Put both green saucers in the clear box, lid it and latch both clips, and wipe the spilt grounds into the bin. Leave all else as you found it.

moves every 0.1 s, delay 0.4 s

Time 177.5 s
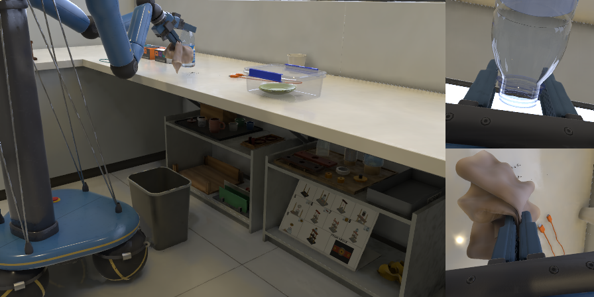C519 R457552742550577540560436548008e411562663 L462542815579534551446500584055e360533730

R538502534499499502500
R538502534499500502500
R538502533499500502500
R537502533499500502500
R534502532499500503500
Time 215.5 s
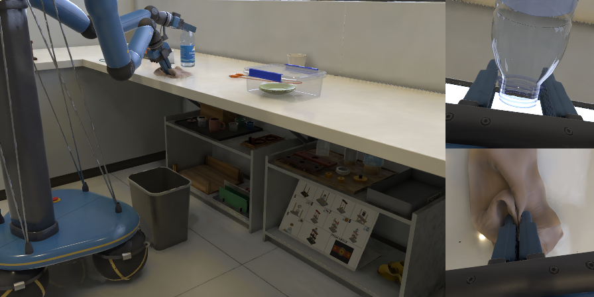C519 R438584746534588533564453561008e405566655 L462541815579534551446500584055e360533730

R488508485
R488508484497501502500
R488508484
R488508485497501502500
R487508485
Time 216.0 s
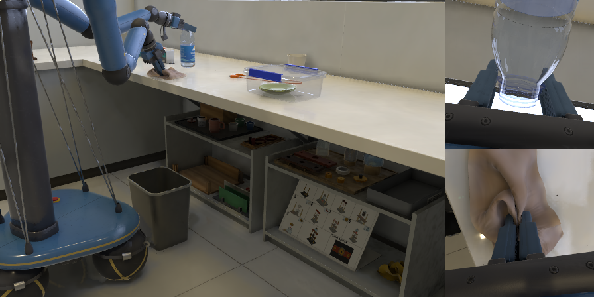C519 R432584740533588533564453561008e403568649 L462541815579534551446500584055e360533730

R487508486497501502500
R487508486497502502500
R487508486497502501500
R487508486497502501500
R487507485
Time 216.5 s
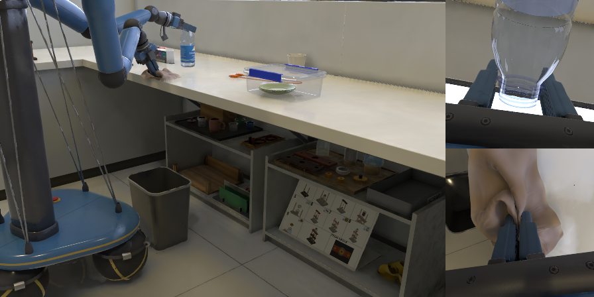C519 R426584733533589532565454560008e401570643 L462541815579534551446500584055e360533730

R488507484497502502500
R489507484
R491502486499502501500
R491497487500502500500
R493492488501502499500
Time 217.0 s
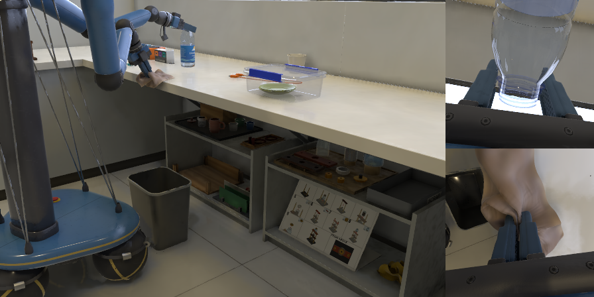C519 R419586725534589529568455558008e399571638 L462542815579534551446500584055e360533730

R502477492504501495500
R511462496508500491500
R516456497509500489500
R516457497508500489500
R513467498507501491500
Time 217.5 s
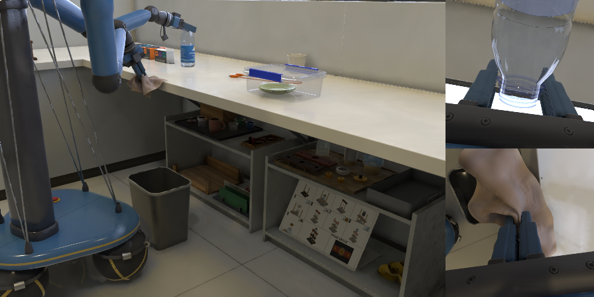C519 R415583719537588529569453555008e398572633 L463541815579534551446500584055e360533730

R508478498505501494500
R504489499
hold
R500499500501500499500
hold
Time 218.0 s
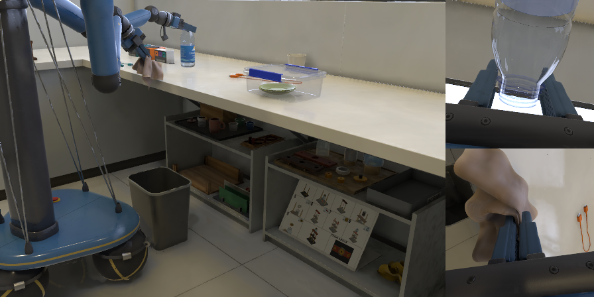C519 R423563717551576541559435547008e398572634 L463541815579534551446500584055e360533730

hold
hold
hold
hold
hold
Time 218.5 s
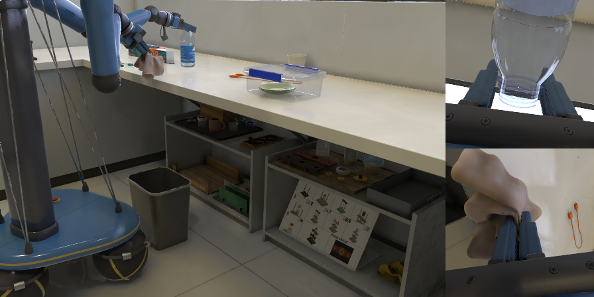C519 R423561717552574542558433546008e398572634 L463541815579534551446500584055e360533730

hold
hold
hold
hold
hold
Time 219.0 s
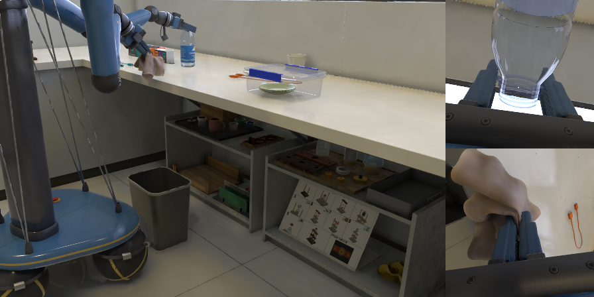C519 R423561717552574542558433546008e398572634 L463541815579534551446500584055e360533730

hold
hold
hold
hold
hold
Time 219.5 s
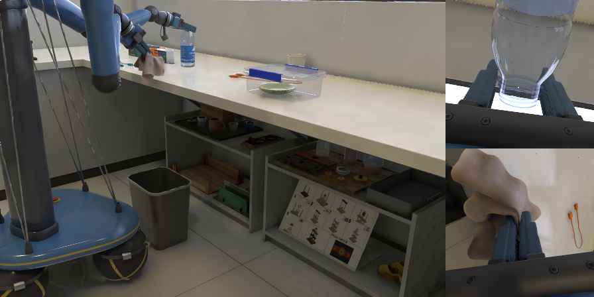C519 R423561717552574542558433546008e398572634 L463542815579534551446500584055e360533730

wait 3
R509497499 L500496500
R520493497501500498500 L500492500
R533487496 L502488498
R543484494501499498500 L504488494
R548484492501498498500 L507490490
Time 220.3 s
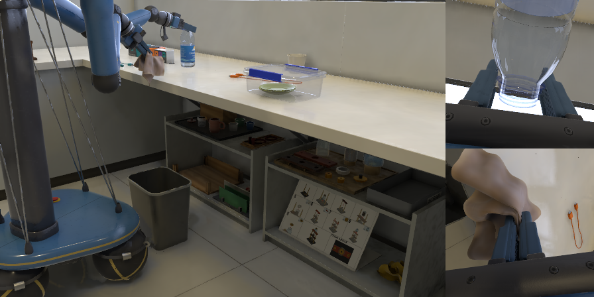C519 R424561717552574542558433546008e398572635 L462542815579534551446500584055e360533730

R549487490501496498500 L510493488
R549491488500493499500 L512495485
R548495486499490500500 L514497482
R548497485499489501500 L514499481
R548499484499488501500 L515499481
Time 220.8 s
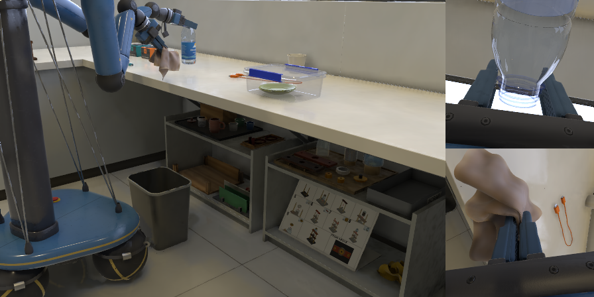C519 R445554714552573544555432547008e403571637 L465537813579534551446500584055e362532729

R547499484498487500500 L514499481
R547499484498487500500 L514499481
R547499483498487501500 L514499482
R546500483497487501500 L515499481
R542503485496488501500 L514499481
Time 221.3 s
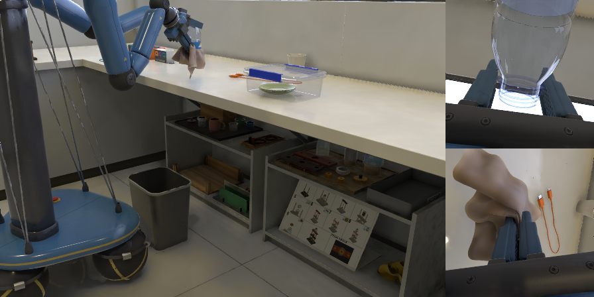C519 R473552707541575552546434559008e416570638 L473536803579534551446500584055e366533724

R536508487496490502500 L514499481
R524517490494493502500 L513500483
R512526493491496503500 L510501486
R503531496489499504500 L507504489
R499534498489500504500 L505506492
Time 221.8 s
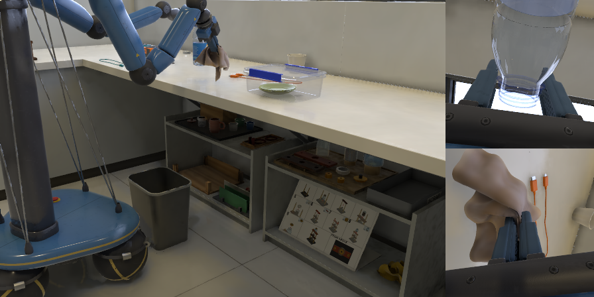C519 R498553698525578557532438572008e434564639 L481536793579534551446500584055e370532719

R498536497489500503500 L502508496
R498534497489500503500 L501508498
R499526497491500503500 L500506499
R499516498494500502500 L499503500
R499507499497500501500 L499501500
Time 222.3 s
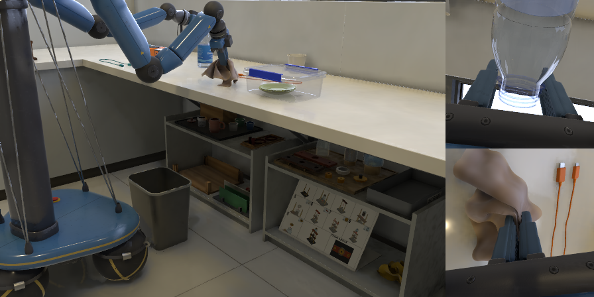C519 R503570695517589543532454582008e434564640 L486539786579534551446500584055e372532716

R499502500498500501500
hold
hold
R500499499500500500540 L500500500500500500535
R500499499500500500540
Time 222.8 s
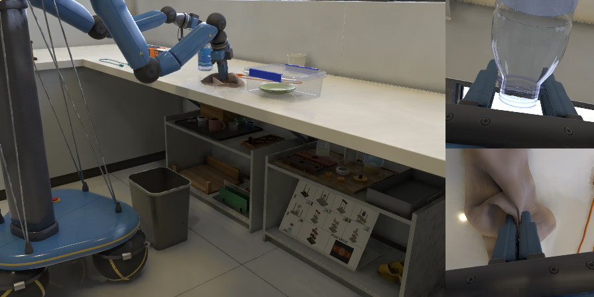C519 R502580694513594533534465587008e433564641 L486542786579534551446500584055e372532716

R500500500499500500540
R500500500499500500540
R500500500500499500540
R500499500500499500531
hold
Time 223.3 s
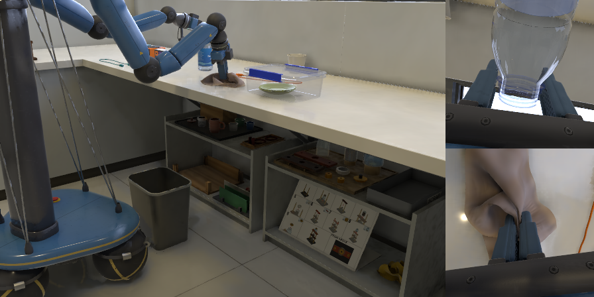C519 R502580694513594533534465587008e434564641 L486542786579534551446500584062e372532716

hold
hold
R500495500501500500500 L497500498
R500489500503500499500 L493499495
R500478501507500497500 L486498491
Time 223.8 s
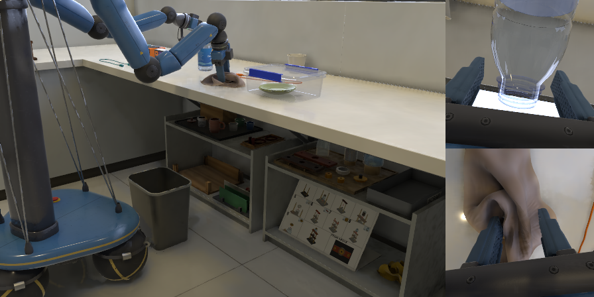C519 R502580694513594532533465588055e434564641 L486542786579534551446500584090e372532716

R500468502510500496500 L480498487
R500470502509500497500 L477498485
R500478502507500498515 L476497485
R497484503505501498500 L472497487500500501500
R492486505504501497500 L467497491499500502500
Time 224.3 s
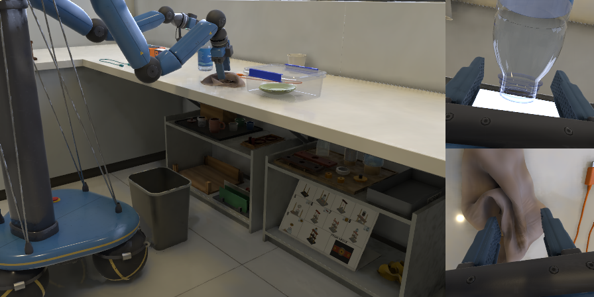C519 R503573695515591539532458585055e434563640 L482541783579534551446500584090e367540713

R482482509505502496500 L461495495499500502500
R471477511506503496500 L456494497498500502500
R462482509505503497500 L454493498498500503500
R455491504504504499500 L455493498498500503500
R453503499502503501500 L456494498498500503500
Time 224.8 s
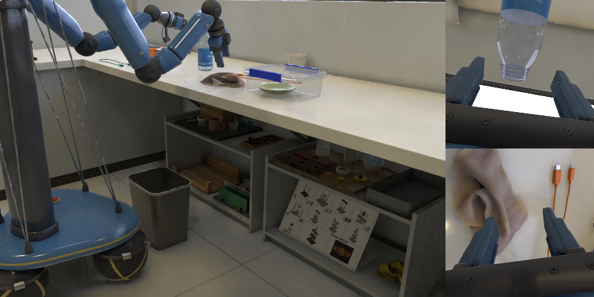C519 R500562697521584549531446579070e433564640 L466540776578536550446500584090e356552708

R453513494499503503500 L456494499498500503500
R454519492498502504500 L464495499
R455523490497502505500 L476496499499499502500
R458527489496502505500 L487498500
R460529489496502505500
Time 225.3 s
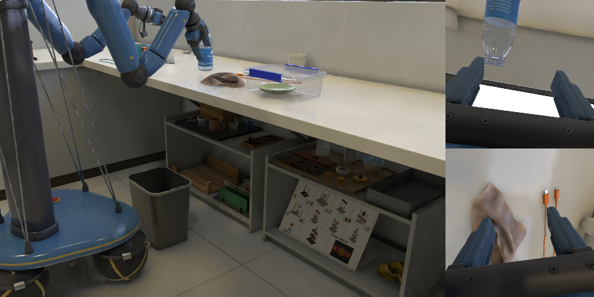C519 R477557699527580553534440573070e416570635 L441536775577542549446500584090e343560706

R461530488496502506500
R461531488495502506500
R462533488495502506500
R464534487495502506500
R466536488494502506500
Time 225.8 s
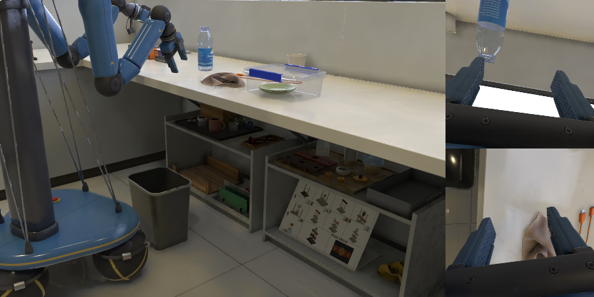C519 R453572693522586547543449575070e397573619 L431535774575544549446500584090e341561706

R467537489494502506500
R468538489494503505500
R470539490494503505500
R474541491495503505500
R478543493495504505500
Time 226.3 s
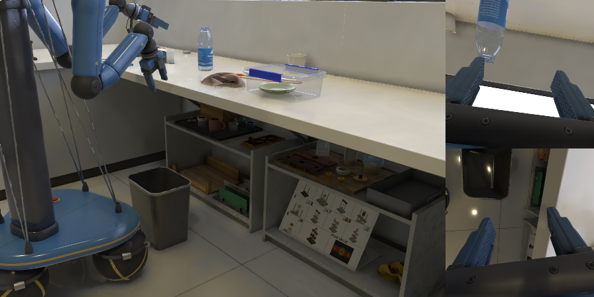C519 R433591687514592536551462577070e387570601 L431535774575544549445500584090e341561706

R484545497495505504500
R490546501495506502500
R497546505495506501500
R502546508496506501500
R504545509497507500500
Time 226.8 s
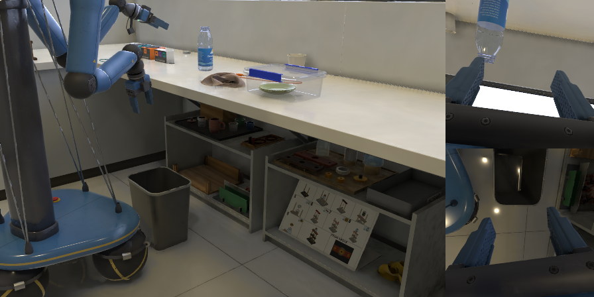C519 R418614682507596525559475577070e390567592 L431535774575544549445500584090e341561706

R503545509497507500500
R500545507496506501500
R496545505495506501500
R492544503495505502500
R489543502496505502500
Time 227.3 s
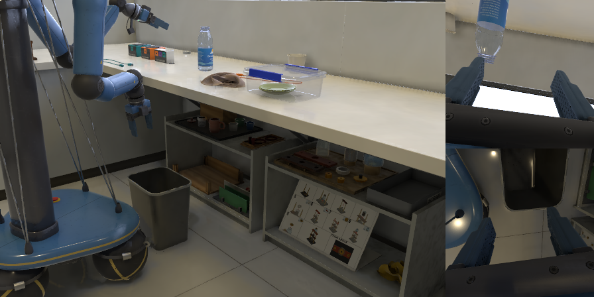C519 R418641685509598516569482570070e394570601 L431535774575544549445500584090e341561706

R490535501497504502500
R493523500497502502500
R496512499
R498503500500501500500
hold
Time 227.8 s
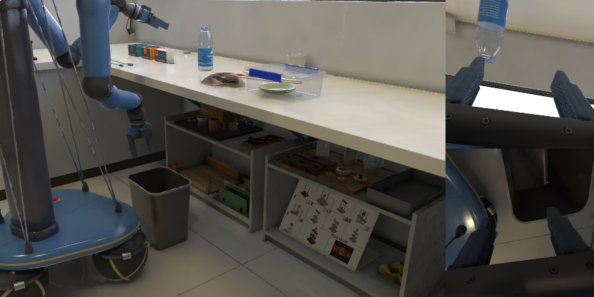C519 R414666688507600507576490564070e398572614 L431535774575544549445500584090e341561706

hold
hold
hold
hold
R501500500
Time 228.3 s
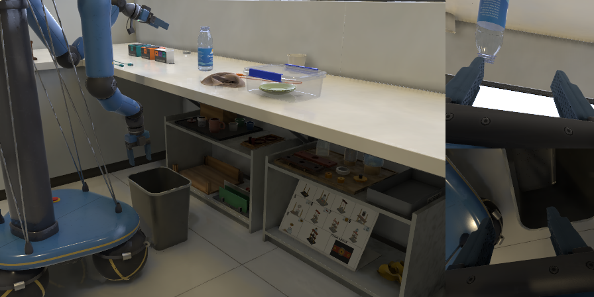C519 R413670688506600505578492562070e398573616 L431535774575544549445500584090e341561706

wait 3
R500503500e500503500 L500503500e500503500
R500509500e500510500 L500509500e500510500
R500517500e500517500 L500517500e499517500
R500523500e500520501 L500523500e498521499
R500525500e500521503 L500525500e497522498
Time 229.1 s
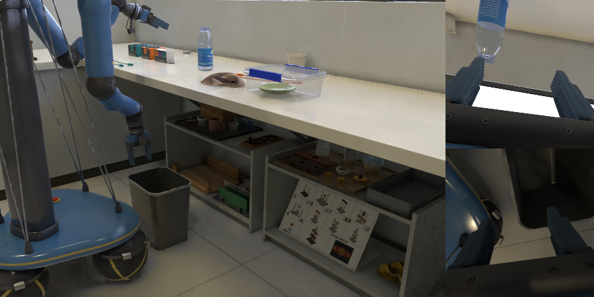C519 R413672688506600505578492562070e398573617 L431536774575544549445500584090e341561706

R500522500e500520501 L500522500e498521499
R500519500e500520500 L500519500e500520500
R500518500e500520499 L500518500e500520501
R500517500e500520498 L500517500e501519501
R500512500e499518496 L500511500e502516503
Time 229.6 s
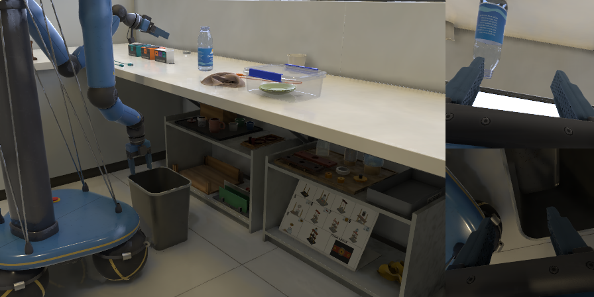C519 R413683688506600505578492562070e398583617 L431548774575544549445500584090e340572705

hold
hold
hold
hold
L500501500
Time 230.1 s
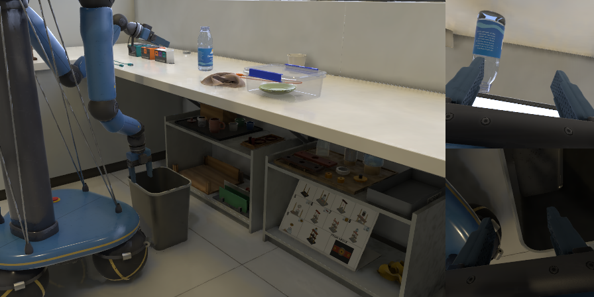C519 R413690688506600505578492562070e398593616 L431555774575544549445500584090e341581706

R498502502
R495506506
R492513511
R490523514
R490530513
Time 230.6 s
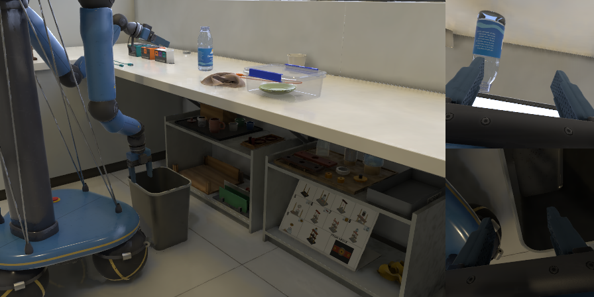C519 R412691688506600505578492562070e398593617 L431555774575544549445500584090e341581706

R494534507
R499532502
R500523500
R500514499
R500506499
